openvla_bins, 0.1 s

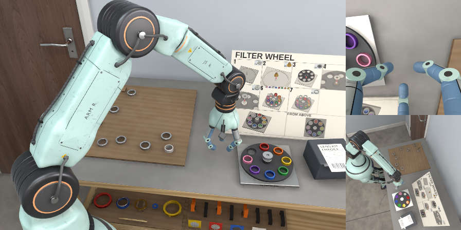R 158 93 1075, 3 78 63, -76 -39 52, 40, tips 0 -28 146, 24 14 146, -25 14 146. Base. Camera 829, -2 -78 -63

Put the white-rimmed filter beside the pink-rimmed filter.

111 126 131 128 128 128 72 128 128 128 128 128 128 128 128 128 128 128 128
